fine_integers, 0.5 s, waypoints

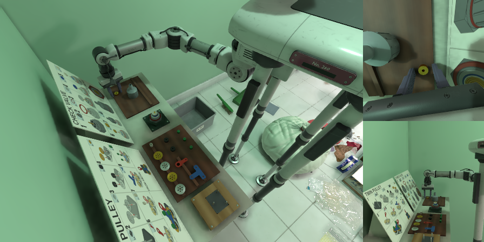R 734 383 23, -2 1 -100, 9 100 0, 41. Base. Camera -26 678 744, 41 -44 -80, -74 -68 -1
73434,38301,2328,-1431,-31212,-79,4089,0,0,0

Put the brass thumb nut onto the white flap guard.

73404,38341,2235,-1429,-31219,-85,89,-68,11,0
